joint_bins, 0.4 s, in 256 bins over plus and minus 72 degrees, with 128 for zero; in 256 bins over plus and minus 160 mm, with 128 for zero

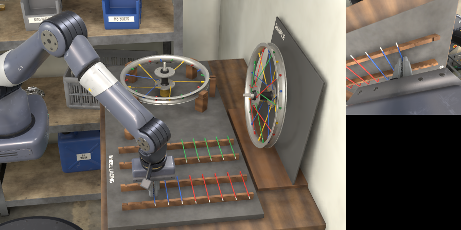R joints 44 59 64 9 65 45, 470 -350 47, 1 18 -98, -100 5 0, 2. Torso joints 542. Base. Camera 334 -1432 1036, 14 82 -56, 98 -17 0

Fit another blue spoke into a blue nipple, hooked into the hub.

128 125 128 128 130 128 1 128 128 128 128
